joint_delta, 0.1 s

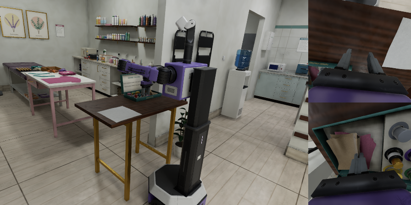R joints 90 18 63 52 -64 -89 61, 660 -235 48, 9 -29 -95, 0 96 -29, 3. L joints 99 29 76 110 -59 -93 106, 420 41 123, 0 0 -100, 5 100 0, 49. Torso joints 771. Base. Camera -735 1213 579, 63 -71 -31, -73 -68 7

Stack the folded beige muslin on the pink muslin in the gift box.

R497493499492501502499497 B500500500
